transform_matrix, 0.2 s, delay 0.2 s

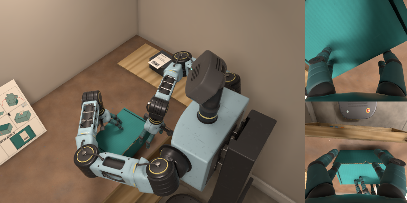R 289 -27 153, 14 0 -99, 3 100 0, 81, tips 19 -48 131, 19 49 131, -19 49 131, -19 -49 131. L 500 26 104, -13 -14 -98, 66 73 -19, 112, tips 19 67 131, 19 -65 131, -19 -66 131, -19 66 131. Base. Camera -171 674 1311, 37 -56 -74, -83 -56 2
right matrix: -0.990 0.026 0.142 0.289 0.026 1.000 -0.003 -0.027 -0.142 0.001 -0.990 0.153; gripper: 0.081; thumb: 0.019 -0.048 0.131; index: 0.019 0.049 0.131; middle: -0.019 0.049 0.131; ring: -0.019 -0.049 0.131
left matrix: -0.744 0.656 -0.128 0.500 0.668 0.730 -0.143 0.026 0.000 -0.192 -0.981 0.104; gripper: 0.112; thumb: 0.019 0.067 0.131; index: 0.019 -0.065 0.131; middle: -0.019 -0.066 0.131; ring: -0.019 0.066 0.131
base: 0.000 0.000 0.000

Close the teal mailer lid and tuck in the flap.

right matrix: -0.990 0.026 0.137 0.290 0.026 1.000 -0.007 -0.031 -0.137 -0.003 -0.991 0.155; thumb: 0.019 -0.049 0.130; ring: -0.019 -0.048 0.131
left matrix: -0.750 0.646 -0.142 0.501 0.662 0.733 -0.158 0.027 0.002 -0.212 -0.977 0.111; thumb: 0.019 0.065 0.132; index: 0.019 -0.063 0.132
